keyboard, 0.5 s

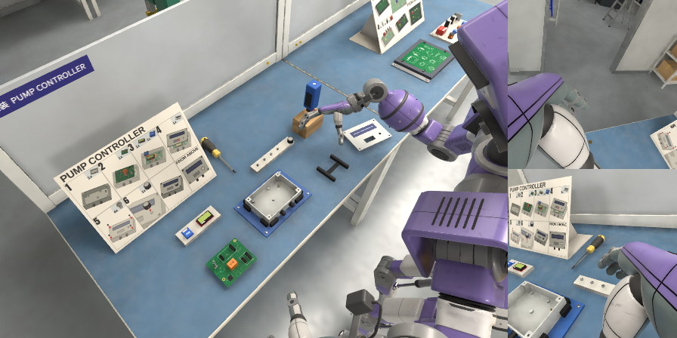R 207 845 764, -35 71 -61, -87 0 50, 96, tips 15 -25 115, 22 119 116, 4 119 117, -12 120 114. L 6 547 114, -36 66 66, 77 -18 61, 72, tips 15 12 123, 15 -105 124, 6 -44 75, -10 -40 68. Base. Camera 1006, -1 80 60, 100 2 0

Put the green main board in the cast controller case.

L> a19 f34 s22 k1 q4 l2
